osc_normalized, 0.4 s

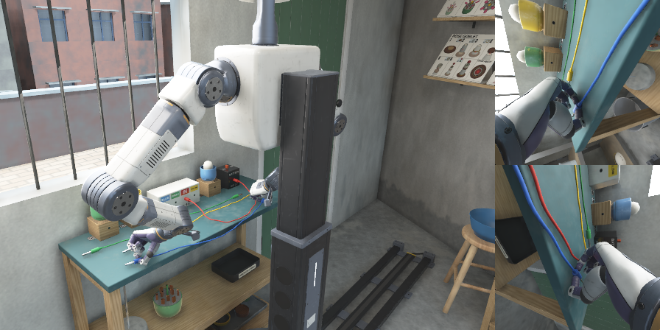R 302 -317 2, 20 -58 -79, 95 32 0, 6, tips 18 28 107, 19 54 108, 7 43 75, -10 40 66, -21 39 60. L 297 318 2, 11 61 -79, -98 18 0, 3, tips 18 -33 106, 20 -57 108, 7 -44 71, -10 -40 63, -21 -39 57. Base. Camera -659 855 711, 63 -70 -34, -74 -67 1

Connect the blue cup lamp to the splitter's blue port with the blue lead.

[0.000, 0.000, 0.000, 0.000, 0.000, 0.000, 1.00, 0.009, 0.096, -0.038, 0.020, -0.089, -0.051, 0.000, 0.000, -0.029, 0.001, 0.000, -0.025, 0.003, -0.001, -0.015, 0.000, 0.000, 0.000, 0.000, 0.000, 0.000, 1.00, 0.001, -0.005, -0.003, 0.000, 0.008, -0.014, 0.000, 0.000, -0.016, 0.001, 0.002, -0.015, -0.003, -0.005, -0.021, 0.000, 0.000, 0.000]
